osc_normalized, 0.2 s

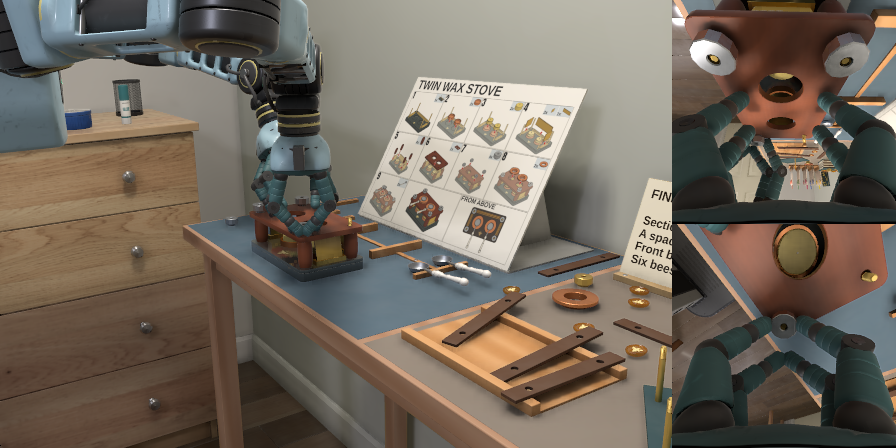R 393 -247 905, 0 0 -100, 86 -51 0, 18, tips 18 -17 130, 19 17 131, -19 6 127, -19 -5 126. L 446 -133 911, 0 -48 -88, 100 -1 0, 61, tips 19 38 131, 19 -39 131, -19 -38 131, -19 38 131. Base. Camera -62 -1103 1179, 49 83 -27, 85 -52 -3

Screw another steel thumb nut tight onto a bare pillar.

[-0.026, 0.042, -0.001, -0.001, -0.006, -0.659, 0.94, 0.000, 0.000, 0.000, 0.000, 0.000, 0.000, 0.000, 0.000, 0.000, 0.000, 0.000, 0.000, 0.000, 0.000, 0.000, 0.000, 0.000, 0.000, -0.11, 0.000, 0.000, 0.000, 0.000, 0.000, 0.000, 0.000, 0.000, 0.000, 0.000, 0.000, 0.000, 0.000, 0.000, 0.000]
